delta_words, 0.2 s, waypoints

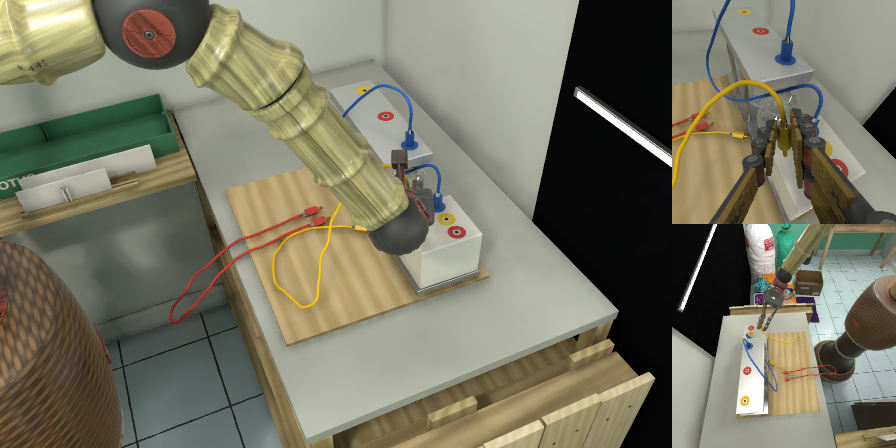R 88 729 852, 13 53 84, 99 -14 -7, 16. Camera 1773, -4 68 73, 100 6 0

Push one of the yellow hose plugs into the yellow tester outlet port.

R right 28 up 9 near 3 tipaway 12 cw 8 close 16
